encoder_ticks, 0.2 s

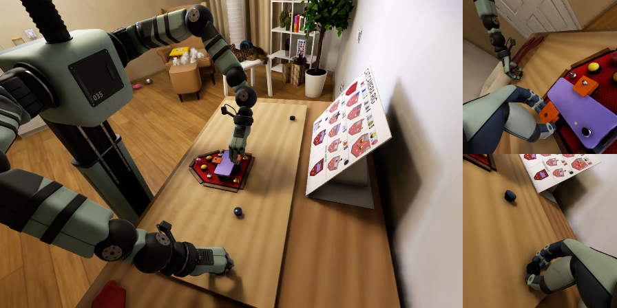R joints 100 42 28 78 0 -8 -71, 578 -300 25, -1 1 -100, 87 50 0, 19, tips 12 24 104, 20 56 105, 5 55 105, -8 36 48. L joints 105 13 32 77 -3 -33 -92, 529 42 83, -1 0 -100, 1 100 0, 25, tips 12 -20 104, 20 -58 105, 6 -57 106, -8 -36 49. Torso joints 774. Base. Camera 743 -468 590, -31 68 -66, 94 32 -11
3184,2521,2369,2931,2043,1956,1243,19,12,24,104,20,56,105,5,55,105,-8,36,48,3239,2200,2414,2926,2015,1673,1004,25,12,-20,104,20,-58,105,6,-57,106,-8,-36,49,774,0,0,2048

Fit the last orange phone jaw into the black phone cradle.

3183,2521,2369,2930,2043,1955,1243,4,12,28,104,20,55,105,5,54,105,-8,35,50,3237,2198,2414,2923,2013,1675,1001,10,12,-24,104,20,-57,105,6,-54,104,-8,-35,50,774,0,0,2048
